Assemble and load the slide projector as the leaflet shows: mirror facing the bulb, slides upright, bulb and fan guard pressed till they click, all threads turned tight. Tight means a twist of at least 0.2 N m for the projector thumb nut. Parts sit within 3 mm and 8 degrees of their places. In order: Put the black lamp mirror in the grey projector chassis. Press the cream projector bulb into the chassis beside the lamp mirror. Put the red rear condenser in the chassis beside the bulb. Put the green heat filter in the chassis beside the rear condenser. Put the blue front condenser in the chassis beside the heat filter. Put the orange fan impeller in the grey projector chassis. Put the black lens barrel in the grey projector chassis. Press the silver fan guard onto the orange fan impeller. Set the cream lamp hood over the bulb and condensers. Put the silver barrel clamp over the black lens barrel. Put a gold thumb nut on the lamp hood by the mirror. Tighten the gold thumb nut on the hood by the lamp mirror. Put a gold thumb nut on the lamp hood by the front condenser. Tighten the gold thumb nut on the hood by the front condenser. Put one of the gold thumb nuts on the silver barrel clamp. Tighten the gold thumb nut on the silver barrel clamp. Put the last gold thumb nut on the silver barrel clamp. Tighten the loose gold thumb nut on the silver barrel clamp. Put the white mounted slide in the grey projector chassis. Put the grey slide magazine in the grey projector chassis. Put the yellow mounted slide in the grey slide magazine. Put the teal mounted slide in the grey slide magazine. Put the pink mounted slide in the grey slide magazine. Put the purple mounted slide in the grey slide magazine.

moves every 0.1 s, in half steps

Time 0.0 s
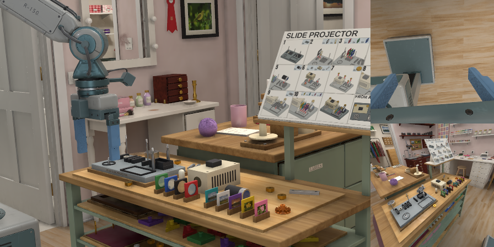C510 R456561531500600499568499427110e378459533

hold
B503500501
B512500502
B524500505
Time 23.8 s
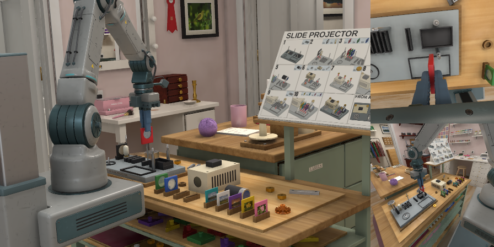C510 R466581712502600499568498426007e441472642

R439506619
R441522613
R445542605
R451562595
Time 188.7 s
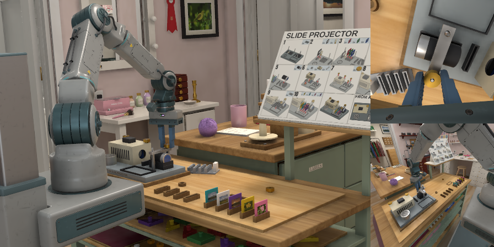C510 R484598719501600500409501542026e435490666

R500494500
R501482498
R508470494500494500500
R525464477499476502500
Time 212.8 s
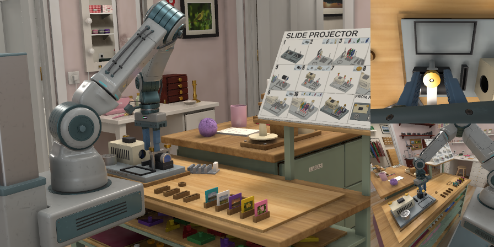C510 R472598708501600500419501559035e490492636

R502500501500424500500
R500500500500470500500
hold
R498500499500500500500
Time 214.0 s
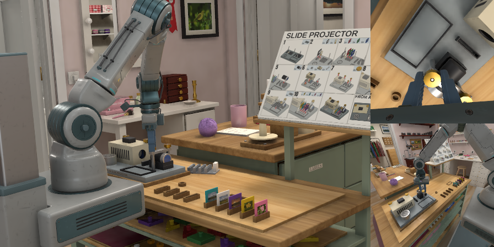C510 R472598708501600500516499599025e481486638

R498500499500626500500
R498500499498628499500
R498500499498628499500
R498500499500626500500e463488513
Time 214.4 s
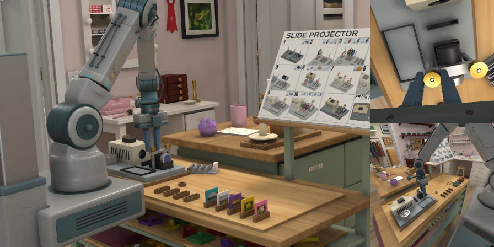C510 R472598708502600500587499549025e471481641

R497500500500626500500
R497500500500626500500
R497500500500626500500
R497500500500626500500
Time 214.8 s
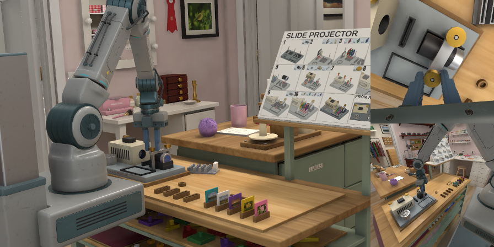C510 R472598708502600500593499463025e463479644

R497500500500626500500
R497500500500626500500
R497500500500626500500
R497500500500628500500
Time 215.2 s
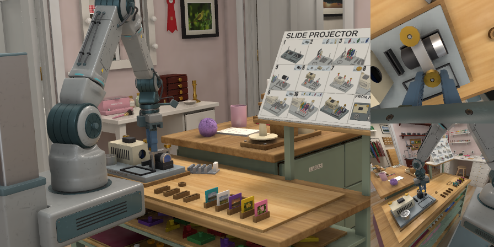C510 R472598708501600500529499404025e455478647

R497500500500628500500
R497500500500626500500e471500510
R499500502500626500500
R499498502500626500500
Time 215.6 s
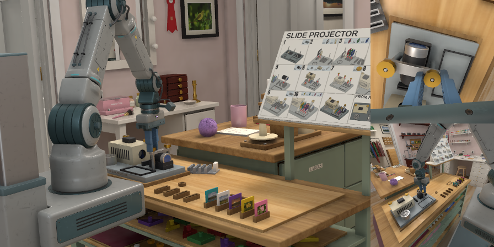C510 R472598708501600500443500418025e449478649

R499498502500610500510
R499498502500526500500
R499500502500436500500
R501502498500384500500
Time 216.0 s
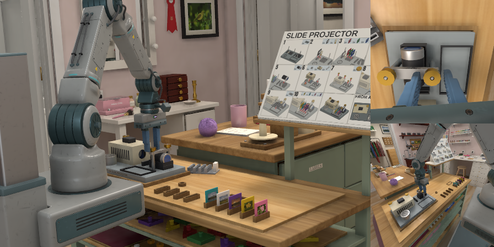C510 R472598708501600500441500419035e446478650

R501500498500374500500
R498500499500372500500
R500500500500372500500
R500500500499374502500
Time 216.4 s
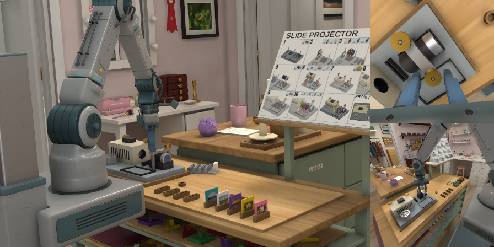C510 R472598708502600500528499404035e453478648

R500500500499374502500
R500500500500374500500
R500500500502374501500
R498500499500374500500e547508485
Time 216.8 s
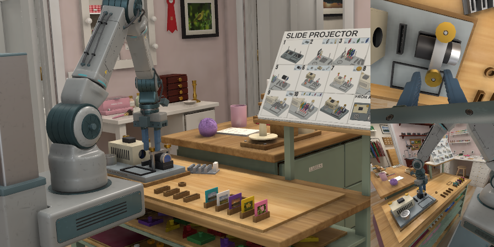C510 R472598708501600500592499461035e461479645

R501500498500374500500
R501500498500374500500
R500500500499374502500
R500500500500372500500
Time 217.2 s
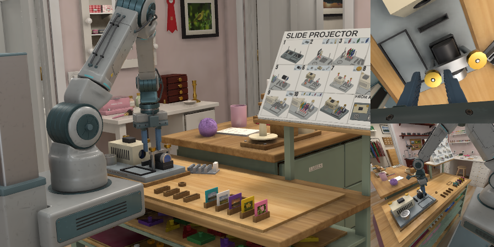C510 R472598708501600500588499548035e470481642

R501500498500374500500
R500500497500374500500
R500500500500374500500
R500502500500374500500
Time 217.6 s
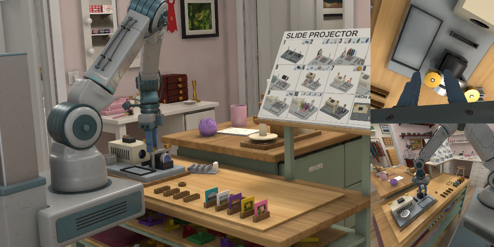C510 R472598708501600500518500598035e479485639

R500500500500374500500
R500500500500374500500
R500500500500374500500
R500502500500374500500
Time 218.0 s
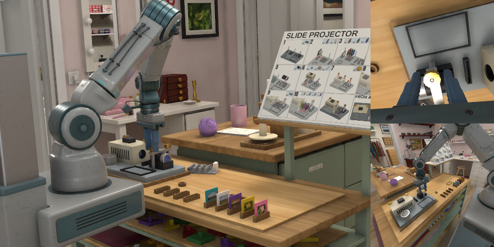C510 R472598708502600500434501575035e488490637

R502500501500382500500e547538487
R502500501499422502500
hold
hold
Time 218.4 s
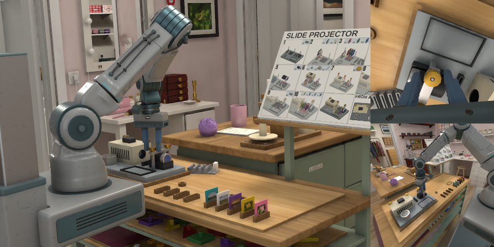C510 R472599708501600499408501539035e494496635

hold
R498500499502550501465
R498500499501598498500
R498498499501624498500
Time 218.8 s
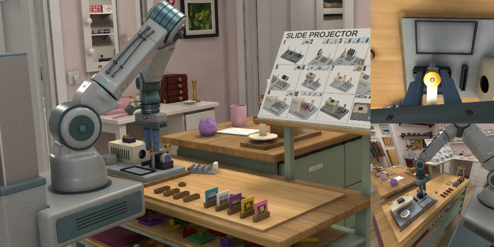C510 R472599708502600500433501574025e491492636

R498498499500624500500
R498498499500626500500
R498498499500626500500
R498498499500626500500e458478512
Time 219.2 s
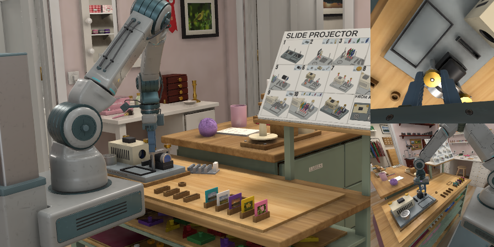C510 R472598708502600500515499599025e481486639

R498498499500624500500
R497498500500624500500
R497498500500626500500
R497498500500626500500
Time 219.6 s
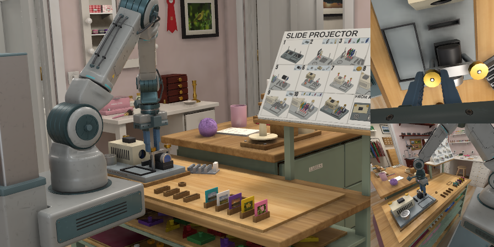C510 R472598708502600500586499551025e472482641

R497498500500624500500
R497498500500624500500
R497498500500626500500
R497498500500626500500
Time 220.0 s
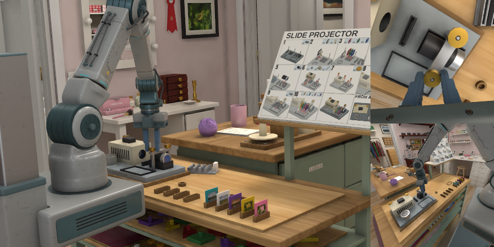C510 R472598708502600500594498466025e463479644

R499498502500624500500
R499498502500624500500e470496511
R499498502500626500500
R499498502500626500500
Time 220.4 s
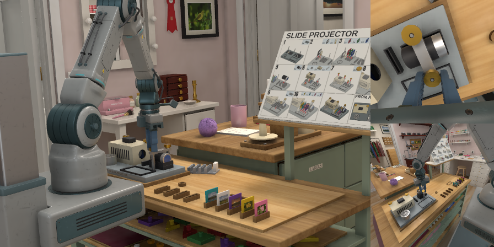C510 R472598708501600500533499406025e457478647

R499498502500624500500
R499498502500624500500
R499498502500624500500
R499498502500626500500
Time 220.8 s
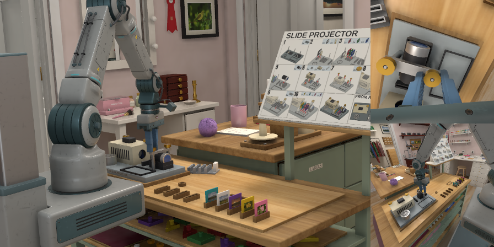C510 R472598708501600500448500414025e449478649

R500498500500626500500
R498498499500624500500
R498498499500620500500
R500500500500496500500
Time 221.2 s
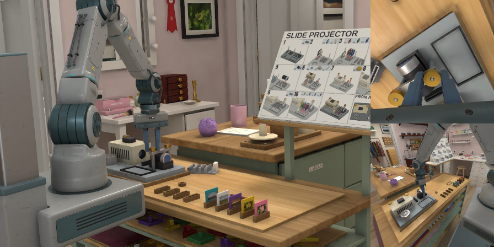C510 R472598708501600500402501478025e441478652

hold
hold
hold
hold
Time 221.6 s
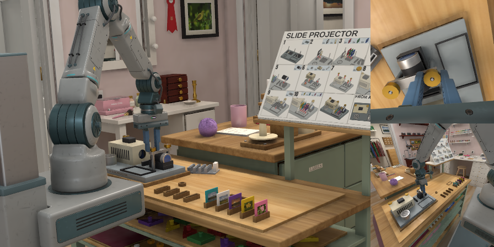C510 R472598708501600500412501453025e443478651

R500500497500546500500
R500500497498596499500
R500500497498624499500
R500500497497620500500e452510520
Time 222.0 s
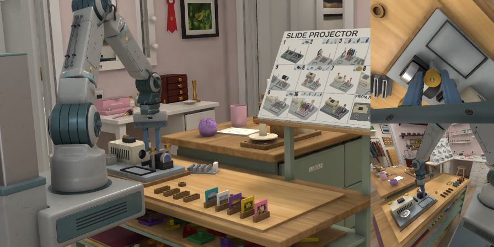C510 R472598708501600500401501514026e438479653

R498500499500578500500
R500500500500532500500
hold
hold
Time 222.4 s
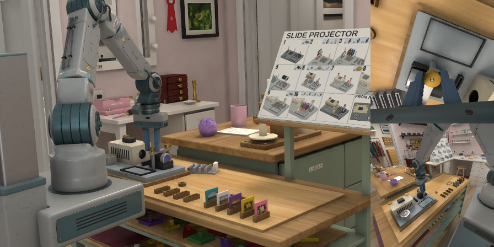C510 R472598708501600500407501537025e434480655

R500498500500500500510e490502502
R501494498e485502503
R501482498e483496496
R504472493500494500500e492488485
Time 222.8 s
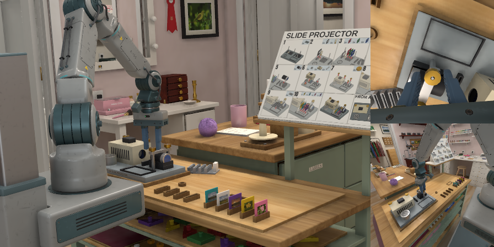C510 R472596708501600500407501537035e432480655

R516468472500476500500
R532474446500456500500
R550488419502432501497
R561504397502414501500
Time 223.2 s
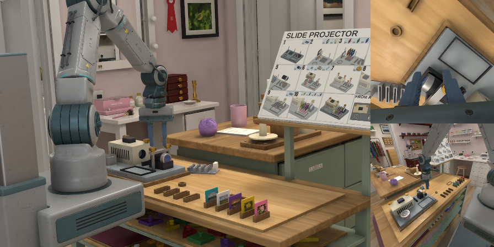C510 R479592695501600500400501501032e436474647

R565512385500404500500
R568514382500402500496
R567514384500400500500
R570516383500400500500
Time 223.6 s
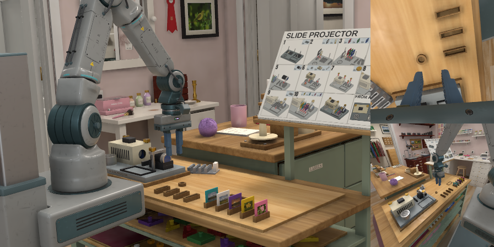C510 R493595671500600500423500437028e448470635

R568514385500400500500
R568514385500400500496
R567514384500400500500
R568516382500400500500
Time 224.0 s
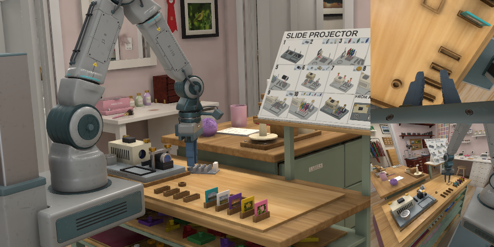C510 R507598647500600500482500402024e460468624

R570516383498400499500
R568516385498402499500
R566516391500406500500
R560518398500414500500
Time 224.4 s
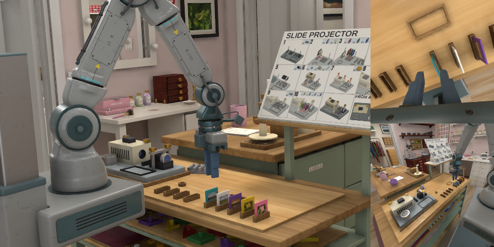C510 R521601624500600500548500412024e471470612

R545520425500436497500
R526520454500460497500
R511512481498480499500
R504506493
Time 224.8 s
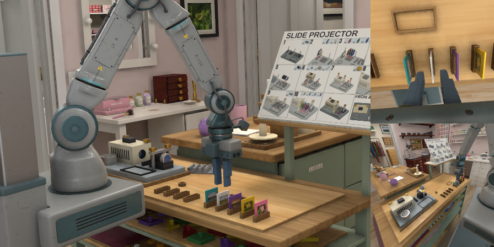C510 R526605615501600499569499427024e478472605

R500500500500500500500
hold
hold
R500514500
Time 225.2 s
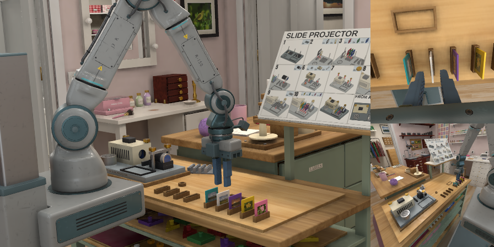C510 R526605615501600499568499427024e478472605

R499528502
R499538502
R500534500
R500524500
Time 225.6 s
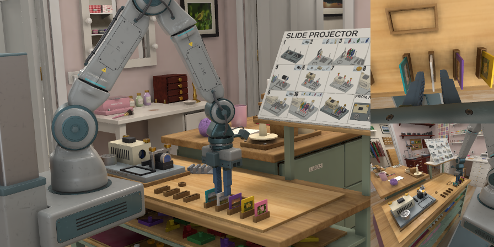C510 R526612615500600499568499427024e483476607

R500512500500502500476
hold
R500500500500500500500
hold
R500498500
